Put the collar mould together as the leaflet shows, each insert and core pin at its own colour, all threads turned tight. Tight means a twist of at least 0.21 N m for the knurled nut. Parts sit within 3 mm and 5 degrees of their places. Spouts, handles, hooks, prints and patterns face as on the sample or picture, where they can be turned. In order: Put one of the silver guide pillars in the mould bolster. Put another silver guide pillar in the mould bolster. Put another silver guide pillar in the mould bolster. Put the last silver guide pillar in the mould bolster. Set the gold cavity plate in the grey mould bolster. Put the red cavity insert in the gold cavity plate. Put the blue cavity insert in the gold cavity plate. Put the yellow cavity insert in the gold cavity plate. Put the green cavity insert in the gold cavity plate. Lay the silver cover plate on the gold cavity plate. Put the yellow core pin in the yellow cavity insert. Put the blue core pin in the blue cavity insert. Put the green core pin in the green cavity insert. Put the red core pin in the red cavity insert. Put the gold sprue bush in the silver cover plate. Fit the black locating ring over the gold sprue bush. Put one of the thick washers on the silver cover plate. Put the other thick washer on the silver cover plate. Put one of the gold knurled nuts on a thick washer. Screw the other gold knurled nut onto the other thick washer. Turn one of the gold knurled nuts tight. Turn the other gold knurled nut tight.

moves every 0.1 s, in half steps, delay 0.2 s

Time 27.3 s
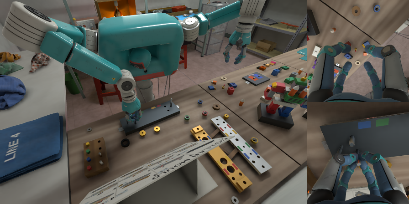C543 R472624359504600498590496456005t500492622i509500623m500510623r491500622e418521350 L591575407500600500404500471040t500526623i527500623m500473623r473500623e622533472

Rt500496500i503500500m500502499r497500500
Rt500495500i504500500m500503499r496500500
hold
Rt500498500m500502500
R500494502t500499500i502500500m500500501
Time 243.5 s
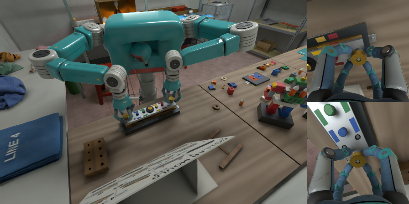C543 R462619359500600498429499430034t500476623i523500622m500523622r476500622e392559378 L518619387500600498555502584035t500525623i524500622m500476622r477500623e588548400

R500498502498398502500 L500498502500398502500t500501501e498498500
R502496502498398502500 L500498502500396500500t500501500
R500496502498398502500 L498496502500396500500
R498498502500396502500e498496500 L500498502498398502500
R500498502500396502500 L500498500498398502500
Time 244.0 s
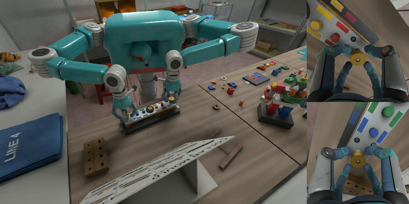C543 R462619359500600498518498402039t500474623i526500623m500526623r474500623e392558379 L519619387500600498461502592038t500525623i525500623m500474623r474500623e588548400

R500496500498398500500 L500496502500398502500
R500496500498398500500e500494500 L500496502500398502500
R500498502498398502500 L500498502500398500500
R500498502498398502500 L500498502500398500500e496498498
R500498502498398502500 L500498502500398502500
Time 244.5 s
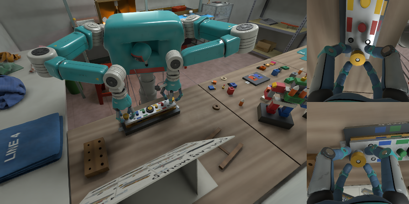C543 R461619359501600498595499469039t500474623i526500623m500526623r474500623e392557379 L518619387500600498401500510038t500526623i526500623m500474623r474500623e588549400

R498496502498398500500 L500496502500398502500
R500496502498398500500e500494500 L500498502500398500500
R500498502498398502500 L500498502500398500500
R500496502498398502500 L500498502498398502500
R500496502498396502500 L500496502498398502500e498496500
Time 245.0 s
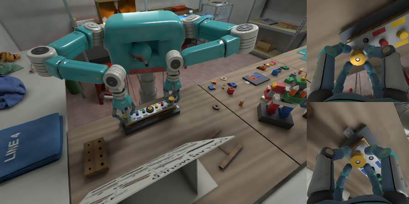C543 R462619359501600498579500561039t500474623i526500623m500526623r474500623e392557378 L519619387500600498436499424038t500526623i526500623m500474623r474500623e588550400

R498498502498396502500 L498496500500398500500
R498498502498398502500 L498496500500398500500
R500498500500398502500 L500498502500396502500
R502496502500398500500e500494500 L500498502500396502500
R500496502498398500500 L500498502500398502500
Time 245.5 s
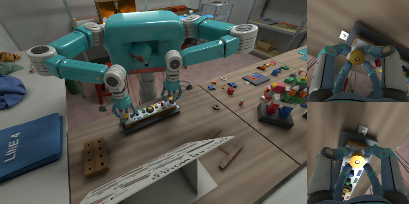C543 R461619359500600498503502600039t500474623i526500623m500526623r474500623e392556378 L518619387500600498517498402038t500526623i526500623m500474623r474500623e588550400

R498496502498398500500 L500496502500398502500
R500498502498398502500 L500496502500398500500
R500498502498420502500 L500498502500422500500e496498498
R500496502500462500500e500494500 L500498502500462500500
hold
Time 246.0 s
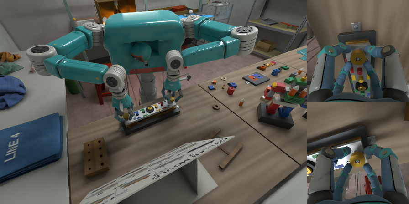C543 R462619359500600498414501551039t500474623i526500623m500526623r474500623e392556378 L519619387500600498595499468038t500526623i526500623m500474623r474500623e589552400

R500496500
hold
L498498500
Rt500505500i495500500m500496500r505500500 Lt500496500i496500500m500504500r505500500
Rt500506500i494500500m500495500 Li495500500m500505500r506500500
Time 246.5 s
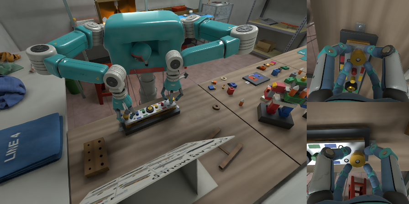C543 R462619359501600498407501536039t500474623i526500623m500526623r474500623e392555378 L519619387500600498599500485038t500526623i526500623m500474623r474500623e588551400

Rt500506500i494500500m500495500r506500500 Lt500496500i495500500m500505500r506500500
Rt500505500i495500500m500495500r506500500 Lt500496500i495500500m500505500r505500499
Rt500503498i495500498m500496498r505500498 Lt500499500i498500499m500502499r503500499
Rt500508496i489500495m500490496r511500495 Lt500495498i492500496m500508496r509500496
Rt500513493i481500490m500482491r518500490 Lt500489495i484500492m500516492r517500492
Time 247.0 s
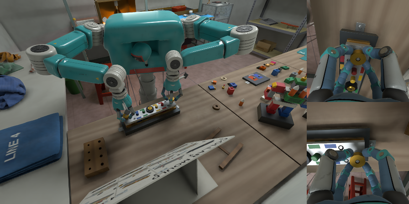C543 R462619359501600499407501536028t500480624i520500624m500521623r479500624e392555378 L519619387500600498599500485029t500521623i521500623m500479623r480500623e588551400

Rt500516492i478500488m500480489r521500488 Lt500485492i478500488m500521488r523500487
R500496502500506500500 L500496502498508500500t500486493i479500489m500520490r521500488
R500496502500542500500 L500496502498544500500t500491496i486500494m500513494r515500493
R500496502500582500500 L500496502500582500500r514500493
R500496502500600498500 L500496502500598498500
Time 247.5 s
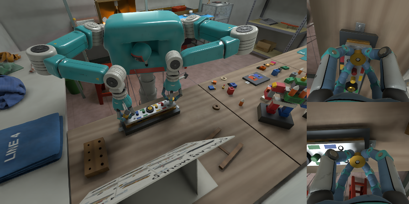C543 R462619359501600499407501538023t500482622i518500622m500518622r481500622e393555378 L519619387500600498598500482023t500519622i518500622m500483622r482500622e588551400

R500494502500602498500 L500496502500602498500
R500494502502602498500e500498500 L500496502500604498500
R500496502502604498500 L500496500500602498500
R500496502502604498500 L500496500500602498500
R500494502502602500500 L500496500500604500500
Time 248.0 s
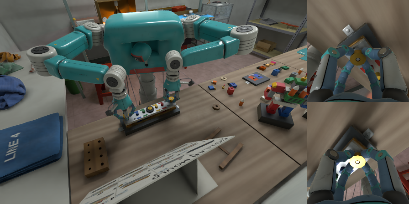C543 R462619359501600498461502592023t500482622i518500622m500518622r481500622e392556378 L519619387500600498557498418023t500519622i519500622m500482622r482500622e588551400

R500496500502602500500 L500496500500604500500t500489495i483500492m500515493r517500492e498492500
R500496500500604498500 L500496500498602500500t500488494i481500490m500517491r519500490
R498494502500604498500e500496500 L500496500498602498500t500487493i479500489m500519490r521500489
R500496500502602498500 L500496500500604498500
R498496500502602498500 L498496500500604498500
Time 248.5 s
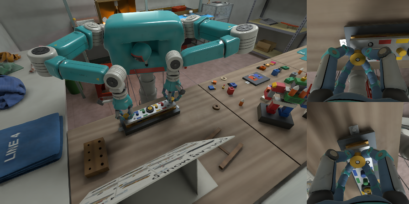C543 R462620359501600498563501578023t500482622i518500622m500518622r481500622e392557378 L519619387500600498455498411023t500519622i519500622m500482622r482500622e588550400

R498494500502604498500 L498496500500602500500
R498496500502604500500 L498496500500602500500e500496500
R498496500500604500500e500498500 L498496500500602500500
R498494500500604498500 L498496500500604498500
R498496500500602498500 L498496500498604498500
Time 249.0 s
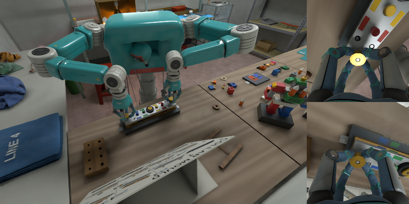C543 R462620359500600499600499491023t500482622i518500622m500518622r481500622e392558378 L519619387500600498401500487023t500519622i518500622m500482622r482500622e588550400

R498496500500602498500 L498496500500602500500
R498496500502604498500e500498500 L498496500500602500500
R498496500502604498500 L498496502500604500500
R498494500500602500500 L498496502500604498500e496490498
R498494502500602500500 L498496502500602498500t500489495i483500491m500516492r518500491
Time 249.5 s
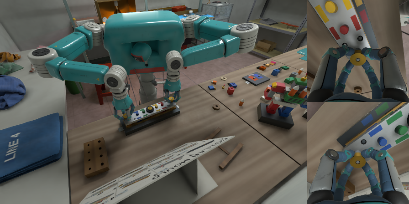C543 R462620359501600498548498413023t500482622i518500622m500518622r482500622e392558378 L519619387500600498434501575023t500519622i518500622m500483622r482500622e588549400

R498496502500604498500 L498496502500602498500
R498496502500604498500 L498496502500604500500i482500490m500517491r519500490
R498494502502602498500 L498496502500604500500t500488494i481500490m500518490r520500489
R498494502502602498500e500500500 L498496502500602498500t500487493i480500489m500519490r521500488
R498496502500604500500 L498496502500602498500t500491496i486500493m500513494r515500493
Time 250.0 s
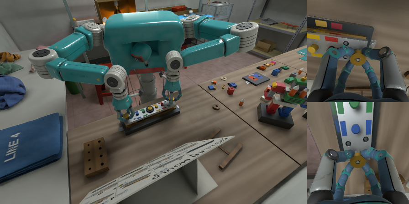C543 R462620359501600498454498411023t500482622i518500623m500518622r482500622e392560379 L519619387500600498526502597023t500519622i518500622m500483622r482500623e588548400

R498496502500604500500 L498496502500604498500e498492498
R498494502502596498500 L500496502500596498500t500490495i484500492m500515493r517500491
R498494502500560498500 L500496502500560498500t500491496i486500493m500513494r515500493
L500496502500522500500
hold
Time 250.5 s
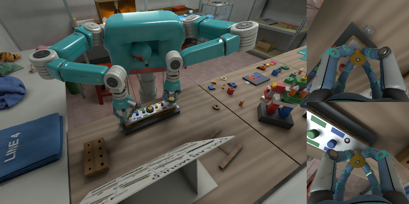C543 R462620359501600498401501486023t500482622i518500622m500518622r482500622e392560379 L519619387500600498594500535023t500519622i519500622m500482622r482500623e587547400

R500494502500500500500
Rt500511495i484499492m500486493r515499493 Lt500493497i489500495m500510496r511500495
R498494502500496500500t500504499i494500498m500495498r505500498 L500496502500496500500t500498499i496500499m500503499r504500499
R498494502500494500500t500499500i501500500m500501500r499500500 L500496502500494500500t500501500i501500500m500499500r499500500
R500496502t500498500i502500500m500502500r498500500 Lt500502500i502500500m500498500r498500500
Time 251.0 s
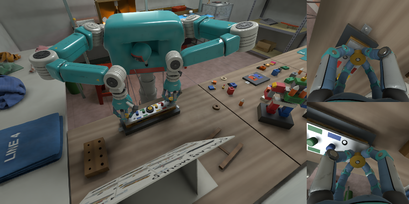C543 R462620359501600498400501495023t500482623i518500623m500518622r481500622e392561379 L519619387500600498597500526024t500519622i519500622m500482622r482500623e588548400

R500496502500492500500t500497500i503500500m500503500r497500500 L500498502498492500500t500503500i503500500m500497500r497500500
R500496502498456500500t500497500i503500500m500504500r497500500 L500498502498456500500t500504500i504500500m500496500r496500500
R500498502498418502500 L500498502500418502500t500503500
R500498502498402502500t500498500i504500500r498500500e500494500 L498496502500402502500i503500500m500496500r496500500
R500498502498398502500t500498500m500502501r498500501 L500496502500398502500t500501500i502500500m500497500r497500500
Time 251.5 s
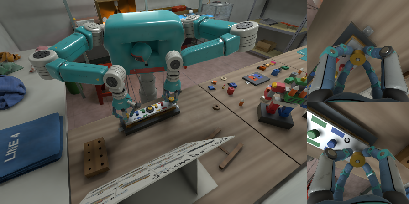C543 R462619359501600498402500479030t500478623i521500623m500522622r478500623e392561379 L519619387500600498591501541031t500523623i522500623m500479623r479500623e588548400

R498498502498398502500t500498500i503500500 L500498502500398502500t500501500i502500500
R500498502500398502500m500502501 L500498502500398500500m500498500e496498498
R500496502500398500500t500499500r499500500 L500498502500398500500r499500500
R500496502498398500500m500501500e498492500 L498496502500398502500
R500498502498398502500 L500496502500396502500
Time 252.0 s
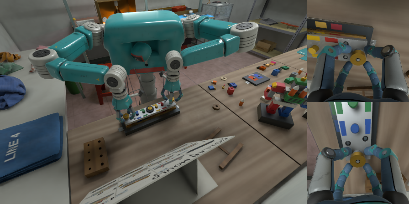C543 R462619359500600498470498405037t500475623i525500623m500525623r475500623e392560379 L519619387500600498509502600037t500525623i526500623m500475623r475500623e588548400

R500498502498396502500 L500498502500396502500
R500498502498396502500 L500498502498398502500
R498496502498398502500 L500496502498398500500e500496500
R500496502500398502500 L500496502500398502500
R500496502500398500500 L498498502500398502500
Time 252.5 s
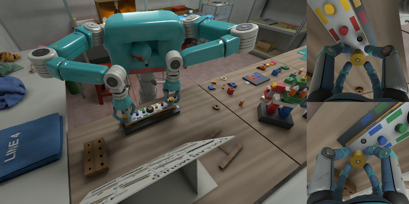C543 R462620359500600498563498422038t500475623i526500623m500526623r475500623e392559379 L519619387500600498423501563038t500525623i526500623m500474623r474500623e588549400

R500498502498398500500e498496500 L500500500500398502500
R500498502498398502500 L500496500500398500500
R500496502498398502500 L500496502500398500500e496498498
R500496500498398500500e498494500 L500498502498398502500
R498498500498398500500 L500496502498398502500
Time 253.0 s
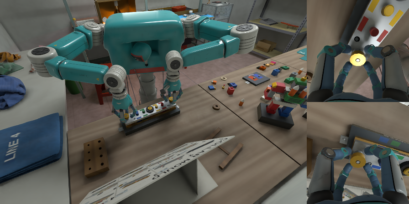C543 R462619359500600498600500508038t500475623i526500623m500526623r475500623e392557378 L519619387500600498404500472038t500525623i526500623m500474623r474500623e588550400

R500496502498398502500 L500496502500398502500
R500498504498398502500 L498498502500398502500
R500498502498398502500 L498498502500398500500
R498498502498398502500e500494500 L500498502500398500500
R498496502498396502500 L500498502500398502500
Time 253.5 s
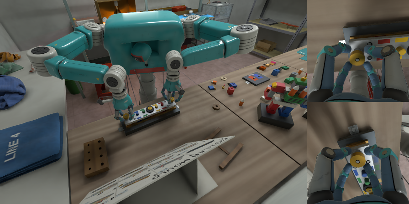C543 R462619359501600498558501581038t500475623i526500623m500526623r475500623e392557378 L518619387500600498460498408038t500525623i526500623m500474623r474500623e588550400

R500496500498396500500 L500496502500398502500
R500498500500398500500 L500496502500396502500e498498500
R500498502498398502500 L500498502500396500500
R500496504498398502500 L500498500500398500500
R500496502498398500500 L500498502500398502500
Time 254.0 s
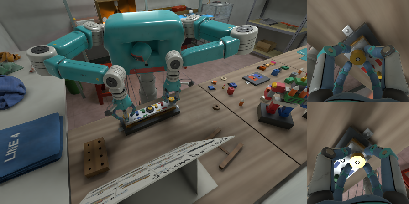C543 R461619359501600498456502590038t500475623i526500623m500526623r475500623e392556378 L519619387500600498562498421038t500525623i526500623m500474623r474500623e589551400

R500496500498404500500 L500496502498406502500
R500498502500440500500 L500496502500442500500
R500498502500480500500 L500498502500480500500
L498498502500496500500
hold
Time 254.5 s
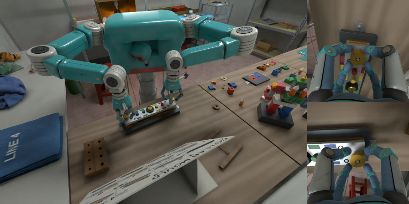C543 R462619359501600498407501535038t500475623i526500623m500526623r475500623e392556378 L519619387500600498599500484038t500525623i526500623m500474623r474500623e589552400

hold
Rt500504500i496500500m500496500r505500500 Lt500497500i496500500m500503500r504500500
Rt500505500i495500500m500495500 Lm500504500r505500500
Rt500505500i495500500m500495500r505500500 Lt500496500i496500500r505500500
Rt500505500i495500500m500495500r505500500 Lt500496501i495500501m500504501r505500500
Rt500504498i494500497m500494497r507500497 Li496500501m500504501r504500500
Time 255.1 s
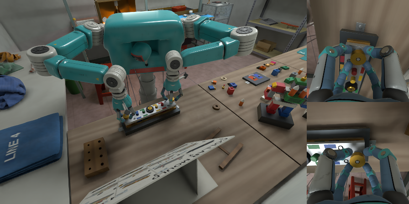C543 R462620359501600498407501536032t500477623i523500623m500523623r477500623e392556379 L518619387500600498599500485034t500523623i524500623m500476623r476500623e589552400

Rt500508496i488500494m500488494r513500494 Li496500500m500504500
Rt500509495i487500494m500488494r514500493 Lt500496498i494500497m500506497r507500497
Rt500510495i486500494m500487494r515500493 Lt500490495i485500492m500513493r515500493
R500494502500506500500r515500493e500492500 L500498502500508500500t500486492i479500488m500518489r521500488
R500494502500544500500i487500494e500492500 L500496502500544500500t500486492i479500488m500518490r521500488
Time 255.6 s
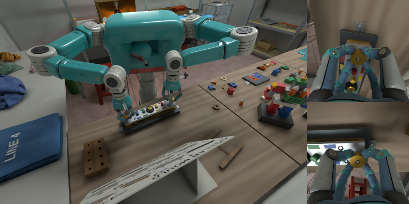C543 R462620359501600498407501536024t500481622i519500622m500518622r481500623e392556378 L519619387500600498599500484025t500520623i520500623m500481623r481500623e589552400

R500496502500582500500 L500496502500582500500
R500496502502598500500 L500496502500598498500e496490498
R500496502502602498500e498500500 L500496500500602498500
R500494502500604498500 L500496500500602498500
R500494502500604500500 L500496500498602500500
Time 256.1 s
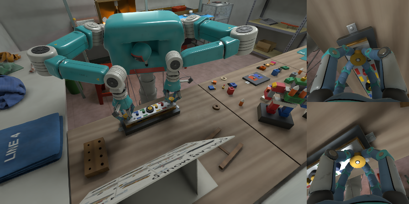C543 R462620359500600499444501583024t500481622i518500622m500518622r481500623e393556378 L519619387500600498572498430023t500519622i518500622m500483621r482500622e588551400

R500496502502604498500 L500496500498604500500
R500496500502604498500 L500496500500604498500
R498494500502602498500e500498500 L500496500500602498500
R498496500500602500500 L498496500500602498500
R500496502500604500500t500511495i485500493m500485493r517500491 L498496500500604500500
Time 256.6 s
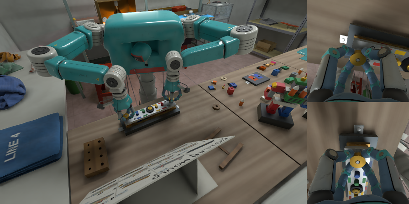C543 R462620359501600499538501593024t500481622i518500622m500518622r481500623e392557378 L519619387500600498482498402023t500518622i518500622m500482621r482500622e588551400

R498496500502604498500t500512494i483500491m500483491r519500489 L498496500500604500500e500492500
R498496500502604498500t500511495i485500492m500485493r517500491e500500500 L498496500498602500500
R498494500502604500500t500509496i487500494m500487494r515500493 L498494500498602498500
R498494500500602500500t500510496i485500493m500485493r517500492 L498496500500604498500
R498496502500602498500t500512494i483500491m500483491r519500490 L498496500500604498500
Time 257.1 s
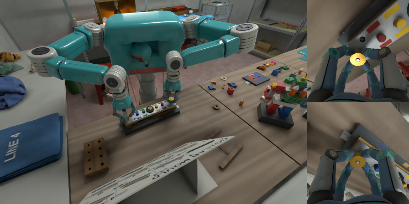C543 R462620359501600498598500520024t500482622i518500622m500518622r482500622e392557378 L519619387500600498409499459023t500518622i518500622m500482622r482500622e588549400

R498496502500604498500t500513493i480500489m500481489r521500488 L498496500500602500500
R498494500502604498500e500498500 L498496500500602500500
R498494502502602498500 L498496500500604500500
R498494502500602498500m500481490 L498496502500604498500
R498494502500604500500 L498496502500602498500e496492498
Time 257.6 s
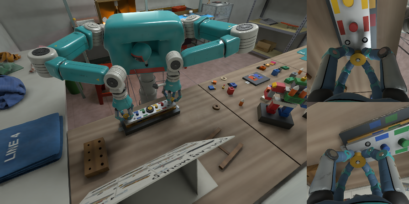C543 R462620359501600498578498437023t500482622i518500622m500518622r482500622e392558378 L519620387500600498411501545023t500519622i518500622m500482621r482500622e588549400

R498494502502604500500 L498496502500602500500
R498494502502604498500 L498496502500602500500
R498494502500602498500e500496500 L498496502500604498500m500516492
R498494502500602498500 L498496502500604498500
R498494502502604498500 L498496502500602500500
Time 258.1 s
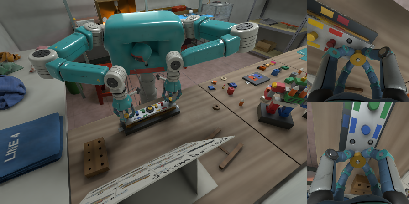C543 R462620359500600498491498400023t500482622i518500622m500518622r482500622e392560379 L519620387500600498487502599023t500519622i518500622m500482621r482500622e588549400

R498494502502604498500 L498496502500602500500e500494500
R500494502502602500500 L498496502500604498500
R500494502500602500500 L498496502500604498500
R500494502500596498500t500511495i484500492m500485493r517500491 L500496502500596500500
R500494502500560498500t500509496i487499494m500488494r514500493 L500496502500560500500
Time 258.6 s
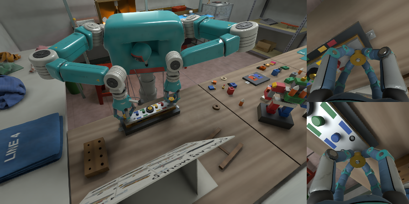C543 R462620359500600499408500460023t500481622i518500622m500518622r482500622e392560379 L519620387500600498581501558023t500519622i518500622m500482622r482500622e588548400

R500494502500522500500
hold
hold
hold
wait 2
R500492502
